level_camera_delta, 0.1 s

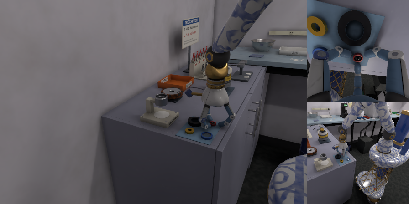R 193 407 667, 0 100 -1, 78 0 62, 35, tips 0 -26 133, 22 12 132, -22 13 133. Base. Camera 410, -2 42 91, 100 5 0

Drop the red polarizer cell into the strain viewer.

R500502500500500500491t500505500i496498500m504498500 B500500500
